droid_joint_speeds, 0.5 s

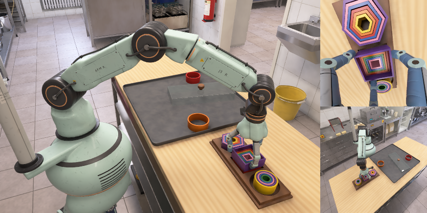R joints 149 60 63 4 64 9, -585 -332 60, 0 0 -100, -94 -33 0, 91, tips 0 -55 147, 45 25 147, -46 27 147. Torso joints 272. Base. Camera -838 340 705, 58 -59 -56, -72 -70 -1

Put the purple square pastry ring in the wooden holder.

[0.00, 0.03, 0.02, 0.00, -0.05, 0.00, 0.31, 0.000, -0.025, 0.000, 0.027, 0.015, 0.001, -0.029, 0.016, 0.002, 0.000, 0.000, 0.000, 0.000]
